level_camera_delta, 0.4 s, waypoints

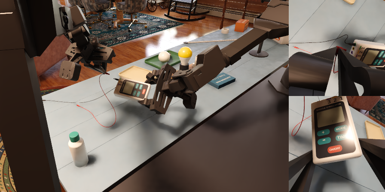R -11 385 604, -61 54 59, 29 -54 79, 65. L -145 320 640, 22 88 42, 90 -1 -43, 4. Camera 492, -2 55 84, 100 3 0

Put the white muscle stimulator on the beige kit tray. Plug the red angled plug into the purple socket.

R501500500500499500494 L514525491499494499496
